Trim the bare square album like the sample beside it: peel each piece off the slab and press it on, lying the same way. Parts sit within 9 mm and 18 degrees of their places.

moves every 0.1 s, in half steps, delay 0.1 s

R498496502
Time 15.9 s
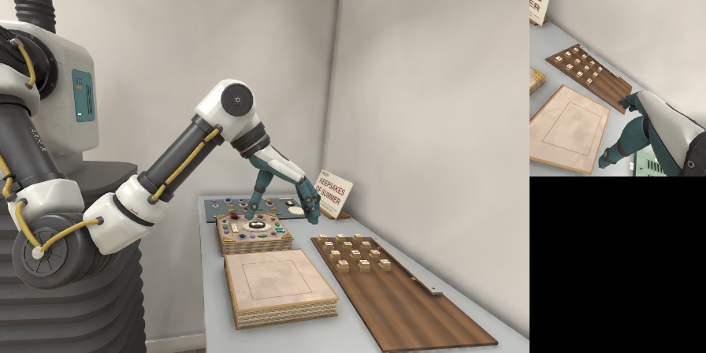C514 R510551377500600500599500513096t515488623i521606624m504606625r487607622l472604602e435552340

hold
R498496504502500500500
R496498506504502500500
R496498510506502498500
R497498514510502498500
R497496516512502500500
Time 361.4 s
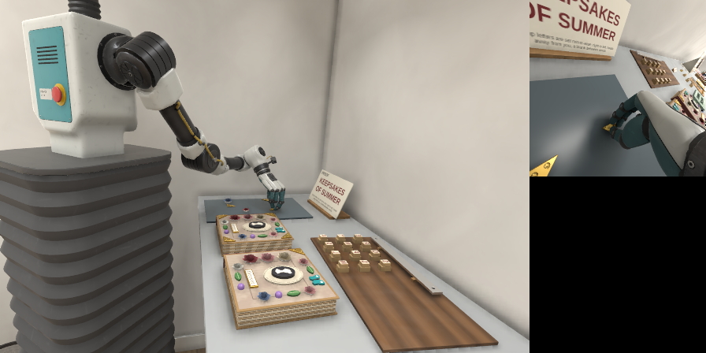C514 R515597520500600500577500436003t515537623i524553625m506556626r490540563l479539557e451540470

Rt501509497i499495498m499494497r500501498l500500498
Rt501510497m499493497r500501498l500500498
R496496500t501511496i498494498r500501498l500501498
R496492500t501511496i498494498m500492496r500501498l500501498
R496486500t501512496i498493498r500501498l500501498
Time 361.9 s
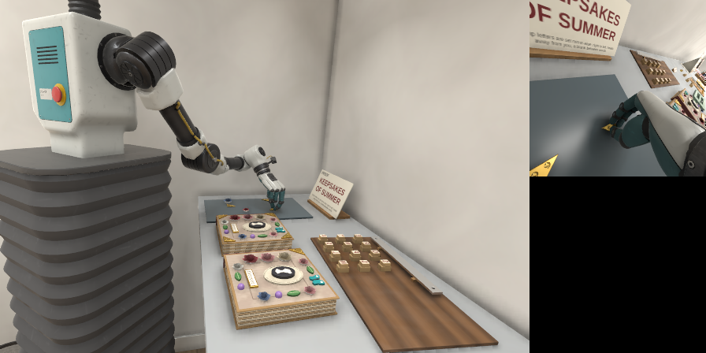C514 R515597521500600500577500436002t515538623i523553625m506556626r490541559l478541553e451541470

R496480500t501508497i499495498m500494497r500501498
R496466498l500501498
R498454496r499501498
R506446488
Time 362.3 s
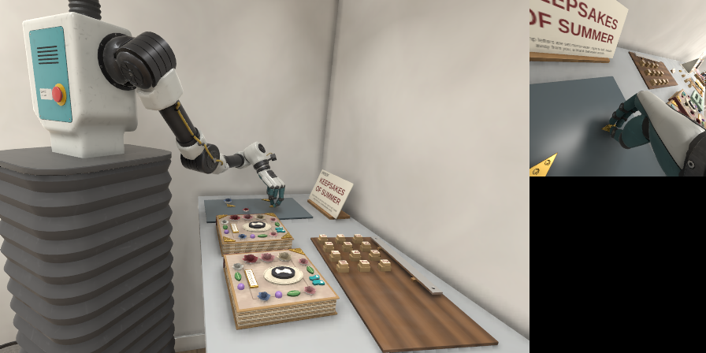C514 R515591521500600500577500436002t515537623i524552625m506556625r490542557l478542551e450541470

R515448475
R532452447500498500500
R545454420500496500500
R552458396498494500500
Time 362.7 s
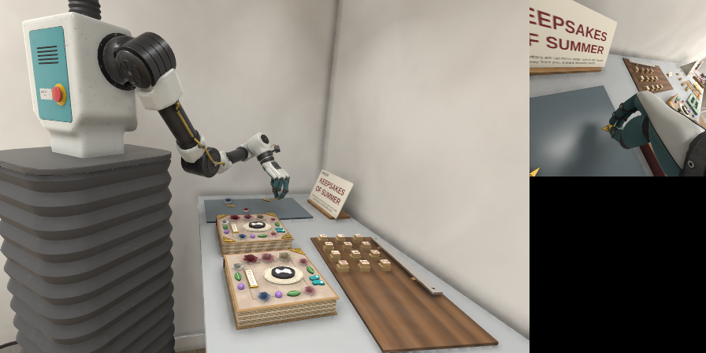C514 R521582511500600500578500437002t515537623i524552625m506555625r490542556l478542551e453545463

R550464388498494498500t501510497m500494497r500501500
R543474384500494498500t502511497i499495498m500493497
R539480382500494500500t502513495i498494497m500492496
R533484383t502514495
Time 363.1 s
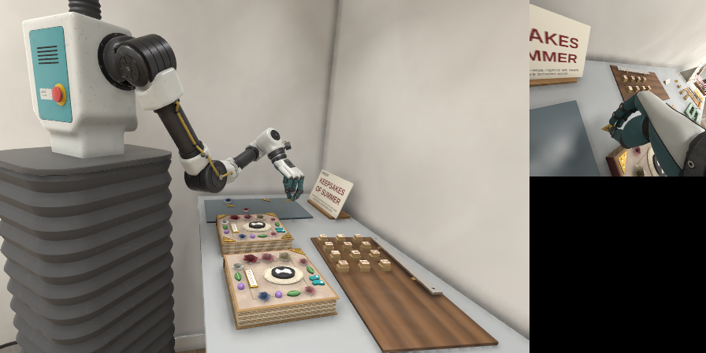C514 R531576488500600500580500441002t515537624i524552625m506555625r490543556l478542551e461552444

R527484381498494500500
R519486385500494500500t501509497i499496498m500494497
R512488395500494500500
R505490424
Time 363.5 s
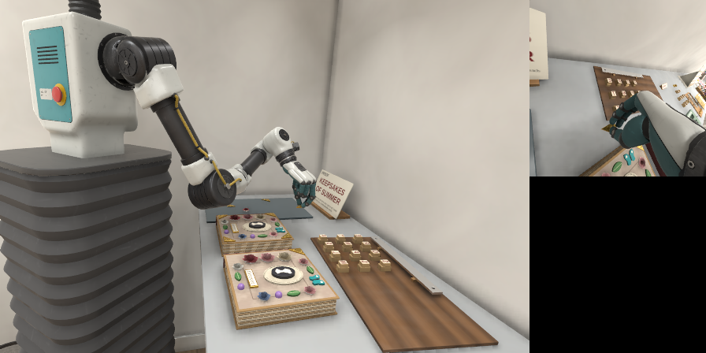C514 R535575467500600500582500443002t515537624i524553625m506555625r490543556l478542551e468554424

R500492454498498500500i499495499
R497494480
R498496496
hold
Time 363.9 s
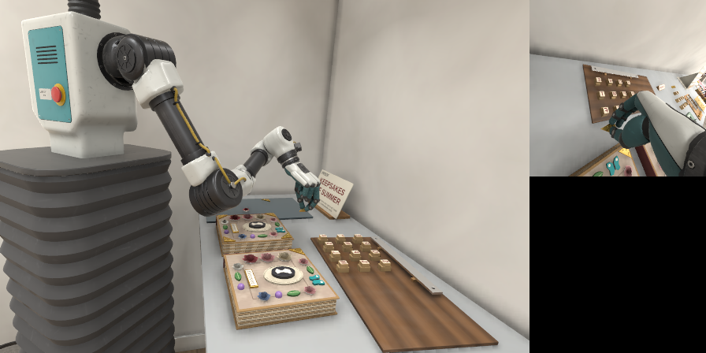C514 R536574458500600500583500445002t515537624i524552625m507555625r490543556l478542551e473550408

hold
hold
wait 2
R498498502
hold
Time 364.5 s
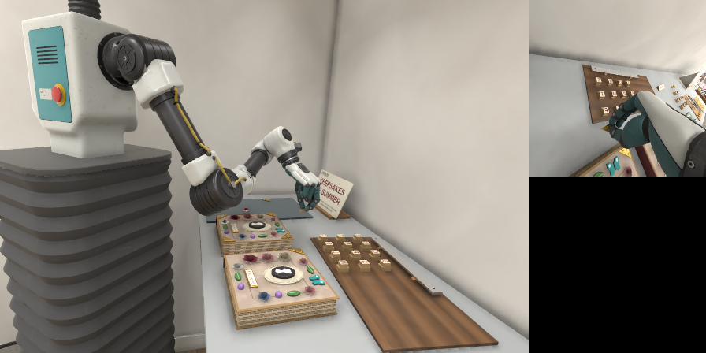C514 R536574458500600500583500445002t515537624i524552625m507555625r490543556l478542551e473550408

hold
hold
B498499499
B491496495
B482491490
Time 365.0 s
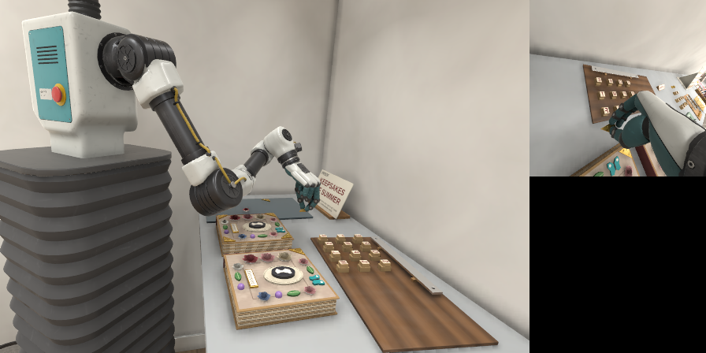C514 R536574458500600499583500444002t515537624i524552625m507555625r490543556l478542551e473550406

B473486485
B466483481
B460480478
B457479476
